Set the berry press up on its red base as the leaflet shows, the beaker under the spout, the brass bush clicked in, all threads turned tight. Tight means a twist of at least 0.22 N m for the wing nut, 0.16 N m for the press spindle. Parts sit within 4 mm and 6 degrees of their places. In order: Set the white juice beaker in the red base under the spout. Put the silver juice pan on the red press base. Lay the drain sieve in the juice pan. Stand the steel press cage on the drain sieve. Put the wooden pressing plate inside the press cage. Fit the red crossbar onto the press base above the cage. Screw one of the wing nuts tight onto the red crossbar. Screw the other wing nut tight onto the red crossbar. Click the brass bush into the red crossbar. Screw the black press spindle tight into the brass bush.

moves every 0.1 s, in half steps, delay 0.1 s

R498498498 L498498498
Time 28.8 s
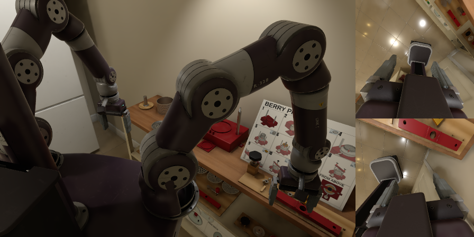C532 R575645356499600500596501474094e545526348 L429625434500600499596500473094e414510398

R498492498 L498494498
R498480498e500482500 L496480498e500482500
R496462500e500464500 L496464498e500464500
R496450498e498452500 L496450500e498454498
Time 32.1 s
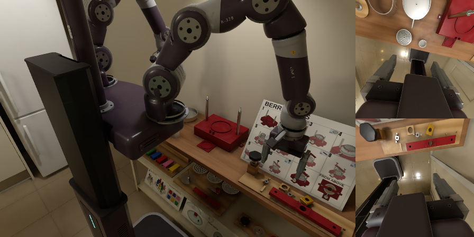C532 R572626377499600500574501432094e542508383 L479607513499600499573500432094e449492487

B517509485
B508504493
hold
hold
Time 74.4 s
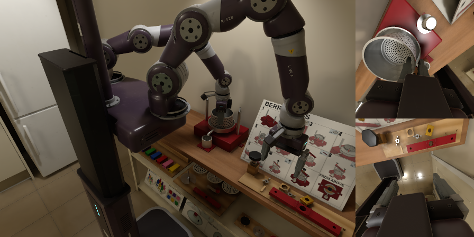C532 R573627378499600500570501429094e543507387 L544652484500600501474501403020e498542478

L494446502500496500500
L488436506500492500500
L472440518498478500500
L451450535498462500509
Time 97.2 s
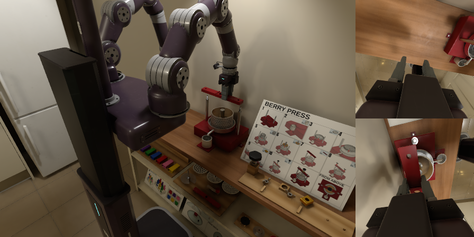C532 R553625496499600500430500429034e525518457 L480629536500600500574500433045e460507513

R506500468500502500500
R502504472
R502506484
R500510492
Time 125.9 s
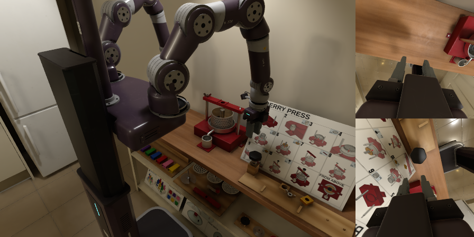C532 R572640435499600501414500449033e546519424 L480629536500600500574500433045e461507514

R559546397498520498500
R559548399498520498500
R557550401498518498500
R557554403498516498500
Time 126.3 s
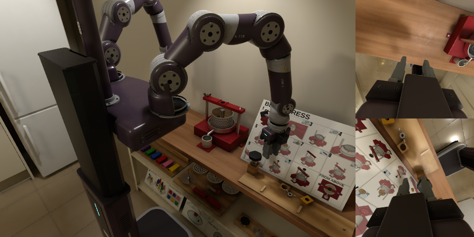C532 R584650413499600501407499463033e555530410 L480629536500600500574500433045e461507514

R555558409498516498500
R545562425500514498500
R533560446500510498500
R518550470498506496500
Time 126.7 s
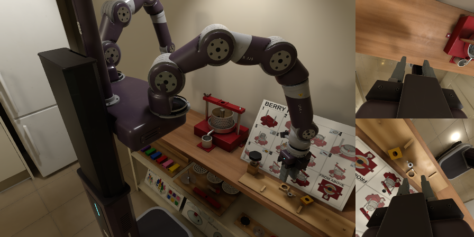C532 R595663395498600501404499473033e561546397 L481628535500600500574500433045e461507514

R506536488
R500518498
hold
hold
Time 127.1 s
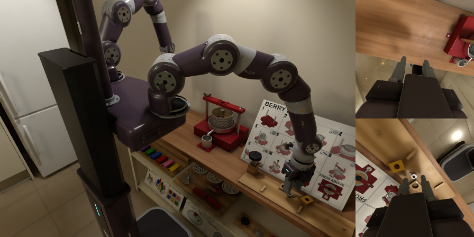C532 R598671391500600501403500476033e562555394 L480629536500600500574500433045e461507514

hold
hold
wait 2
R496498502
hold
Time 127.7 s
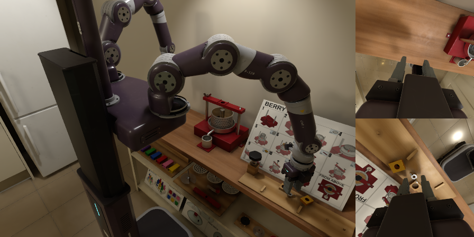C532 R598671391500600500403500476033e562555394 L481629535500600500574500433045e461507514

hold
hold
R500508502
R502518502500502500500
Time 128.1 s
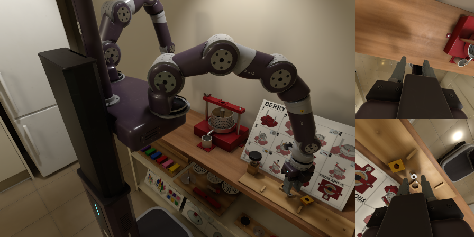C532 R598671391500600500403500476033e562555395 L480629535500600500574500433045e461507514

R500526502
R498528502
R498526500500500500500
R498520500
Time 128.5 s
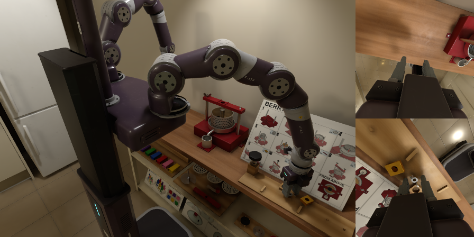C532 R598677392499600500403500477033e562560395 L481629536500600500574500433045e461507514

R496512500
hold
hold
R498496500500500500476
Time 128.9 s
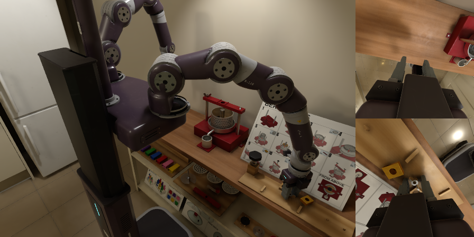C532 R599680392499600500403499477033e562564395 L480629535500600500574500433045e461507514

hold
hold
hold
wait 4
R498482500
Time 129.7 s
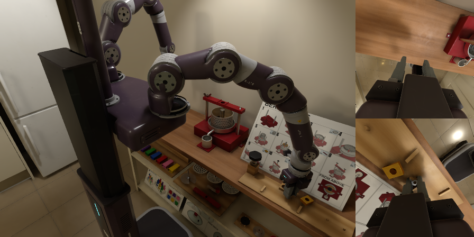C532 R599680392499600500403499477016e562564395 L480629536500600500574500433045e461507514

R498464502500498498500
R494442512500488500500
R488426524500476500500
R481418546500460500500
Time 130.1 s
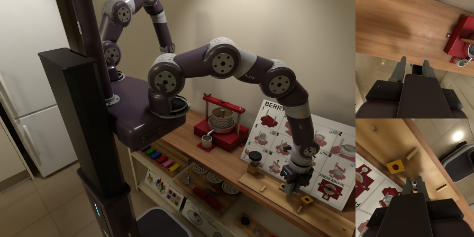C532 R598673393500600500404500473016e562557396 L481629535500600500574500433045e461507514

R473416566500446502500
R469420576500438502500
R469422582500430502500
R467424584500424502500
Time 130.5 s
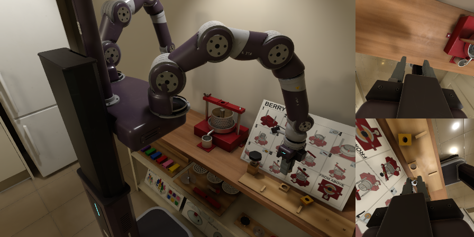C532 R594656405501600500419501441016e559539404 L480629536500600500574500433045e461507514

R467428584500422502500
R465430585500420502500
R465430587500418502500
R465430589502418502500
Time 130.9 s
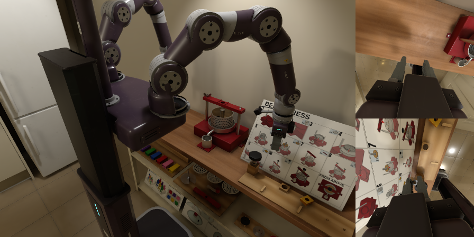C532 R587641423501600499464500407016e552524416 L480629536500600500574500433045e461507514

R465430589502418502500
R465434589500418502500
R465436591500420502500
R463438593500426502500
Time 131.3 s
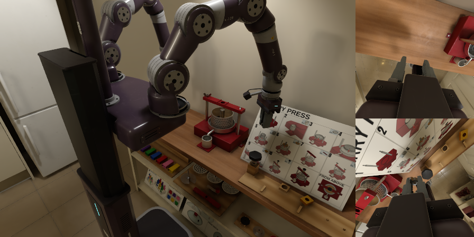C532 R580627441500600500523500403016e543513426 L480629536500600500574500433045e461507514

R463438593502432500500
R461444595502436500500
R461450595502444502500
R465468589500462502500
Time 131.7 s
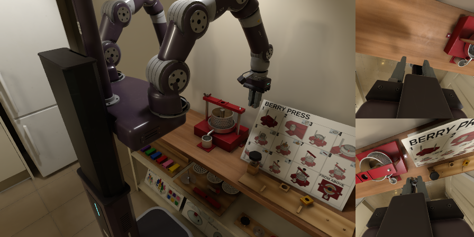C532 R573614461501600500568499426016e534506434 L480629536500600500574500433045e461507514

R471486576500480502500
R479510552
R486526530502498500500
R492532512
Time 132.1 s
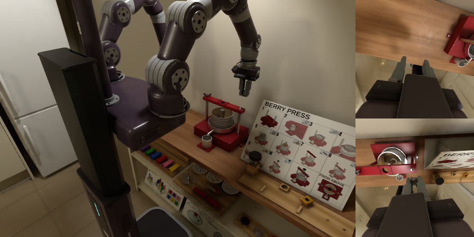C532 R567611476499600499580500440016e530508442 L480629536500600500574500433045e461507513

R496530502
R498516498
R500504498
hold
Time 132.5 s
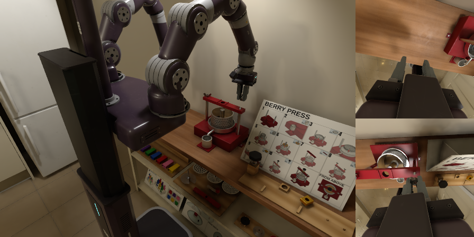C532 R566617478500600500580500440016e531511445 L480629536500600500574500433045e461507513

hold
R498498498
hold
hold
R498498496
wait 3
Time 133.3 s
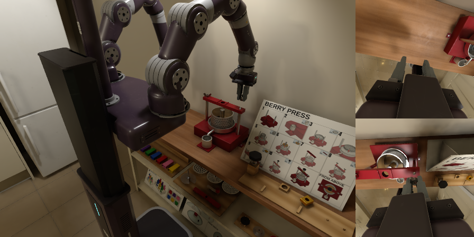C532 R566617478500600500580500440016e531511444 L480629536500600500574500433045e461507514

R496510498
R496522500
R496530500
R498530500
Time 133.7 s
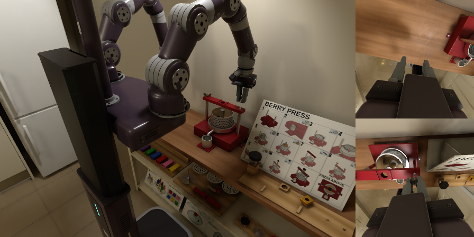C532 R566621478500600500580500440016e532513445 L480629536500600500574500433045e461507514

R498526498
R498522498
R498518498
R498514498
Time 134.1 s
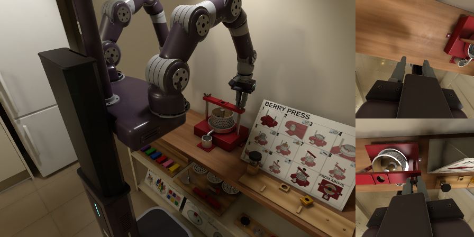C532 R566627478500600500580500440016e533517447 L480629536500600500574500433045e461507513

R498508498
hold
hold
R498502496500546500500
R498502496500592500500
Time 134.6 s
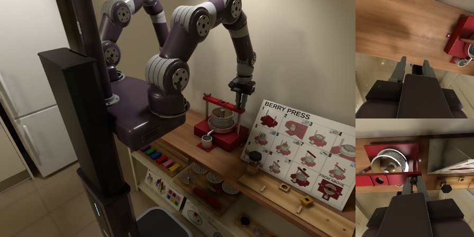C532 R566628478500600500580500440016e534518447 L480629536500600500574500433045e461507514

R498502498500610500500
R498502498500604502500
R498502496500566502500
R498502496500526500526
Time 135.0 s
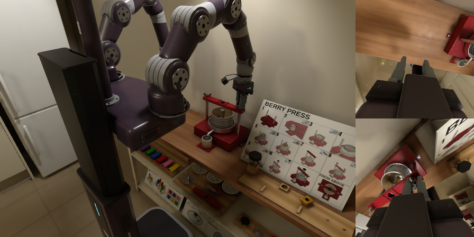C532 R566628478500600500522500402016e534518447 L480629536500600500574500433045e461507514

hold
hold
hold
hold
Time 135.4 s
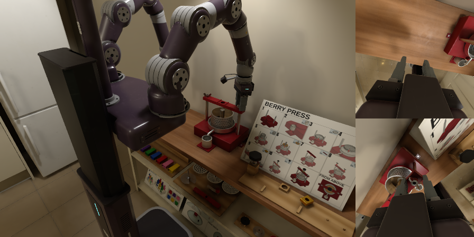C532 R566628478500600500510500401042e534518447 L480629536500600500574500433045e461507514

hold
R498498500500498500500
R498496500500488500500
R498492498500476500500
R500486498500462500500
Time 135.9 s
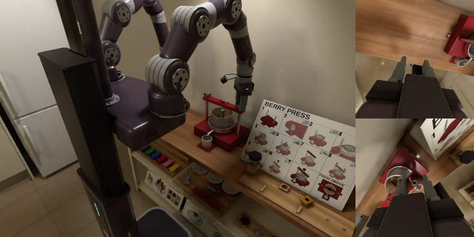C532 R566628478500600500514500401042e534518447 L480629536500600500574500433045e461507513

R500484498502456500500
R498488498502462500500
R498490496500472500500
R498494496500484500500
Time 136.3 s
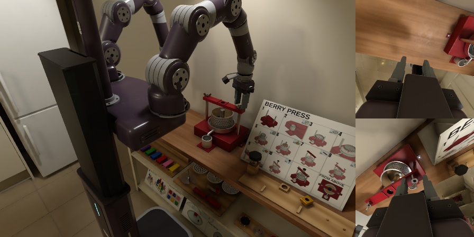C532 R566626478500600501541501409042e533516446 L480629536500600500574500433045e461507513

hold
hold
hold
R492498496500492498500
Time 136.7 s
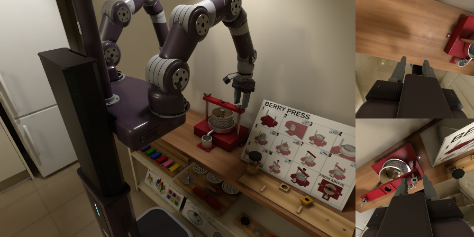C532 R566625478499600501547501412042e533516446 L480629536500600500574500433045e461507514

R484498494498486498500
R478498496498484500500
R474498500500482500500
R464498505500482500500
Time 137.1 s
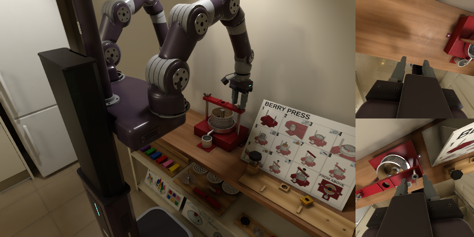C532 R563625477500600500556500417042e532515446 L480629536500600500574500433045e461507513

R456498511500482500500
R466500526500482500500
R487500540500482500500
R511500544500482500500
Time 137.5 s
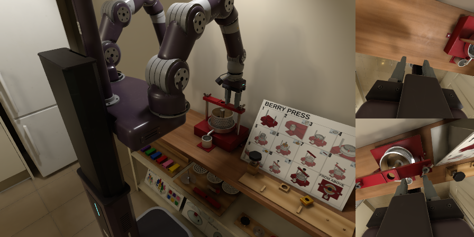C532 R556625481500600499567499425042e528514449 L480628535500600500574500433045e461507513

R529498542502482500500
R542498527502482500500
R546500507502482500500
R538500479502482500500
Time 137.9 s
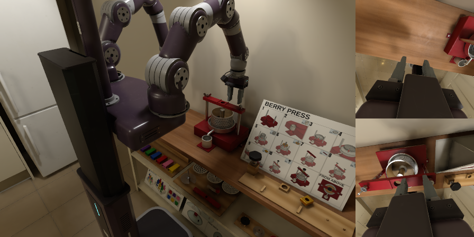C532 R562625489500600499576500435042e530518452 L480629536500600500574500433045e461507514

R523498458502482498500
R501498446500482498500
R479498442500482500500
R461498449500482500500
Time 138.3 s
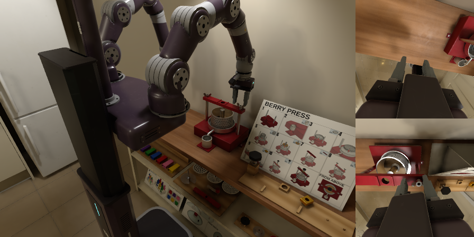C532 R566626481500600500584500446042e533517448 L480629536500600500574500433045e460507514

R451498463500482500500
R452498491498482500500
R458500519498482500500
R477500538498482500500
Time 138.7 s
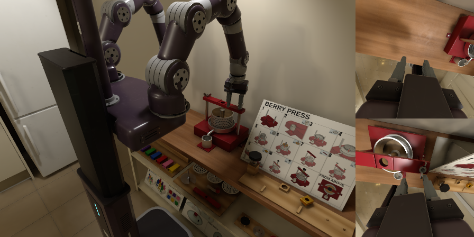C532 R557626476500600500591500458042e529513446 L480628535500600500574500433045e461507513

R497498548500484500500
R517498550500484500500
R529498542502482500500
R538500515502480500500
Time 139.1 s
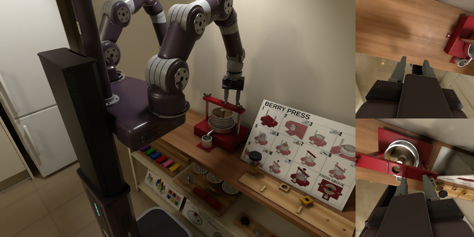C532 R557626485500600499595500469042e528515451 L480629536500600500574500433045e461507514

R544500489502482500500
R531498464500482500500
R515498446500482498500
R497498436500482498500
